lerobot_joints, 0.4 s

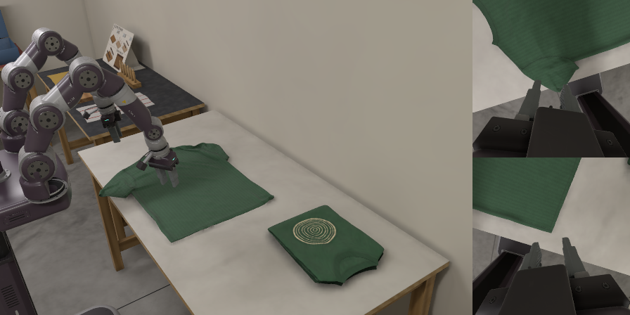R joints 9 24 18 108 9 22 -47, 452 -240 251, 14 3 -99, 50 -87 4, 39. L joints 7 20 21 113 9 19 -46, 425 224 246, 13 -4 -99, -50 -86 -4, 36. Torso joints 827. Base. Camera -46 -1573 1137, 44 75 -50, 84 -53 -6
{"right_j1.pos": 9.3, "right_j2.pos": 24.0, "right_j3.pos": 18.2, "right_j4.pos": 107.8, "right_j5.pos": 8.7, "right_j6.pos": 22.2, "right_j7.pos": -47.2, "right_grip.pos": 41, "left_j1.pos": 7.3, "left_j2.pos": 19.9, "left_j3.pos": 21.3, "left_j4.pos": 112.5, "left_j5.pos": 9.2, "left_j6.pos": 19.1, "left_j7.pos": -46.1, "left_grip.pos": 39, "t1.pos": 826.9, "forward.pos": 0.0, "left.pos": 0.0, "turn_left.pos": 0.0}

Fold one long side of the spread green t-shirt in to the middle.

{"right_j1.pos": 9.4, "right_j2.pos": 29.0, "right_j3.pos": 21.4, "right_j4.pos": 105.3, "right_j5.pos": 8.9, "right_j6.pos": 19.1, "right_j7.pos": -64.6, "right_grip.pos": 41, "left_j1.pos": 5.8, "left_j2.pos": 23.3, "left_j3.pos": 26.0, "left_j4.pos": 111.9, "left_j5.pos": 10.0, "left_j6.pos": 14.3, "left_j7.pos": -62.3, "left_grip.pos": 39, "t1.pos": 826.9, "forward.pos": -0.1, "left.pos": 0.0, "turn_left.pos": 0.0}
